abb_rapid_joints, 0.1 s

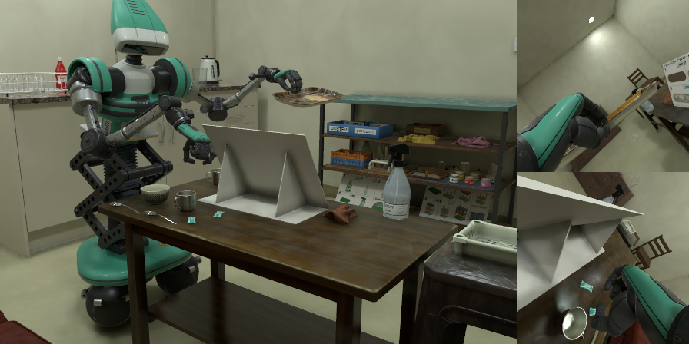R joints 55 18 -19 91 20 -84 -2, 675 -192 770, 6 -17 -98, 95 31 1, 16, tips 17 25 106, 17 68 108, 6 43 74, -10 40 66, -21 39 60. L joints 17 56 33 107 85 -48 -25, 591 449 975, 67 -14 -73, -69 25 -68, 0, tips 15 -42 122, 19 -56 125, 3 -53 126, -13 -52 120, -27 -51 108. Torso joints 119. Base. Camera 1784 -1238 1092, -62 75 -22, 77 63 0
T_ROB_R: MoveAbsJ [55.5,17.9,-19.1,91.3,19.7,-84.1,-2.1], vmax, fine, tool0;
T_ROB_R: g_MoveTo 15.8;
T_ROB_R: Set_thumb [17.3,25.1,106.4];
T_ROB_R: Set_index [17.1,68.4,107.5];
T_ROB_R: Set_middle [6.2,43.4,74.2];
T_ROB_R: Set_ring [-9.8,40.4,65.8];
T_ROB_R: Set_little [-21.1,39.3,59.6];
T_ROB_L: MoveAbsJ [16.6,56.1,32.7,106.6,85.2,-48.3,-25.0], vmax, fine, tool0;
T_ROB_L: g_MoveTo 0.0;
T_ROB_L: Set_thumb [15.5,-41.5,122.3];
T_ROB_L: Set_index [19.4,-55.5,124.8];
T_ROB_L: Set_middle [3.4,-52.6,125.6];
T_ROB_L: Set_ring [-12.5,-52.0,119.5];
T_ROB_L: Set_little [-27.0,-51.1,108.2];
Set_torso [119.3];
Set_base [0.0,0.0,0.0];

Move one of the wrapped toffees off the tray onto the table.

T_ROB_R: MoveAbsJ [55.8,18.1,-18.8,92.3,20.2,-85.7,-2.1], vmax, fine, tool0;
T_ROB_R: g_MoveTo 16.2;
T_ROB_R: Set_thumb [17.2,25.1,106.3];
T_ROB_R: Set_index [16.8,68.4,107.4];
T_ROB_R: Set_middle [6.1,43.7,73.9];
T_ROB_R: Set_ring [-9.8,40.4,65.9];
T_ROB_R: Set_little [-20.8,39.4,59.7];
T_ROB_L: MoveAbsJ [16.5,55.9,32.9,106.7,85.1,-48.2,-25.1], vmax, fine, tool0;
T_ROB_L: Set_thumb [17.3,-63.5,111.6];
T_ROB_L: Set_index [19.7,-34.4,114.6];
T_ROB_L: Set_middle [3.9,-47.1,122.8];
T_ROB_L: Set_ring [-11.5,-48.7,117.9];
T_ROB_L: Set_little [-27.1,-50.4,108.9];
